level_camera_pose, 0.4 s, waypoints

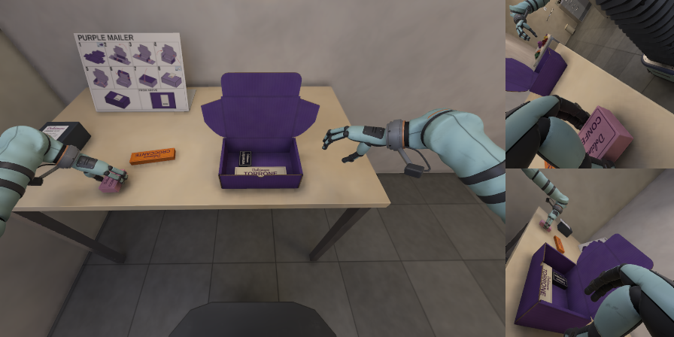R 216 363 344, -33 93 19, -81 -38 46, 48, tips 13 9 104, 18 70 105, 4 70 105. L -444 506 355, 0 99 16, -100 0 0, 45, tips 13 -9 105, 18 -66 105, 4 -66 105. Base. Head 0 42. Camera 1330, 0 78 62, 100 0 0
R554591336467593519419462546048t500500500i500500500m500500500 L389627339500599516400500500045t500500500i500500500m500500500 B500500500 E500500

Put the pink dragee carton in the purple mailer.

Ri500500499 L404616341502599514400502500030t501489499i500506499m500505499 E499500
